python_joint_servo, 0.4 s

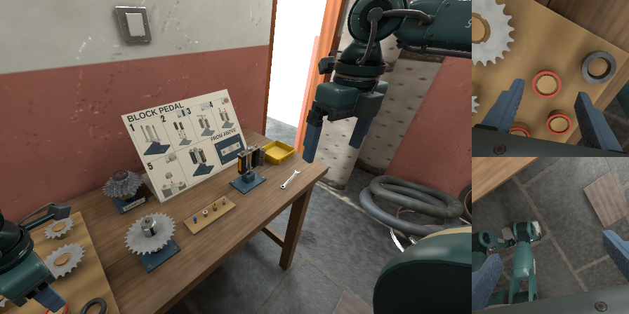R joints -6 116 27 117 -58 95 -144, 335 -344 304, 0 0 -100, 0 -100 0, 110. L joints 110 48 -123 115 -85 69 5, 409 208 90, 1 0 -100, -84 -54 -1, 57. Torso joints 362. Base. Camera 110 -36 509, 75 -34 -56, -41 -91 0
right.servo_j([-0.105, 2.019, 0.465, 2.039, -1.016, 1.651, -2.519])
right.gripper.move(0.110)
left.servo_j([1.928, 0.832, -2.141, 2.015, -1.488, 1.201, 0.095])
left.gripper.move(0.057)
torso.move(0.362)
base.move(0.000, 0.000, 0.000)

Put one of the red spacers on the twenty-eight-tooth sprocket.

right.servo_j([-0.105, 2.019, 0.465, 2.040, -1.017, 1.650, -2.519])
left.servo_j([1.868, 0.861, -2.181, 2.015, -1.562, 1.146, 0.072])
